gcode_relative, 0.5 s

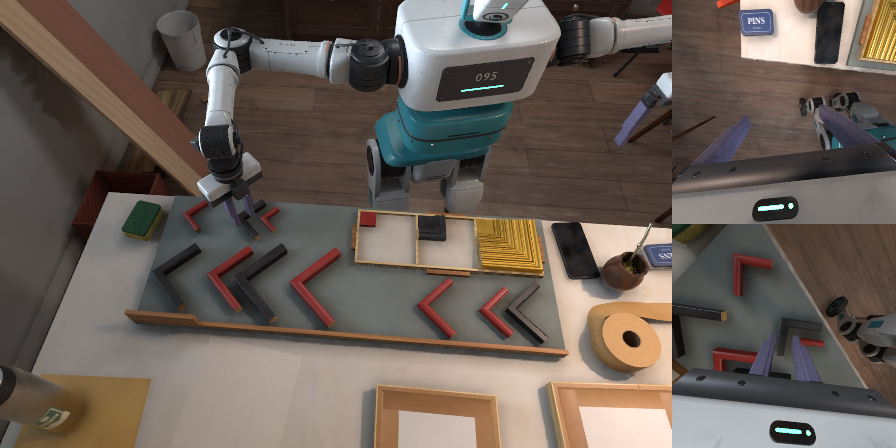R 257 -577 71, 0 0 -100, -51 86 0, 29. L 291 365 212, 0 0 -100, 0 -100 0, 128. Base. Camera 871 -448 975, -52 8 -85, 17 99 -1

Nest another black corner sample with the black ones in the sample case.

T1 G91 G1 X0.8 Y-1.3 Z-23.8 A-0.5 B0.1 C-0.1 S29.1
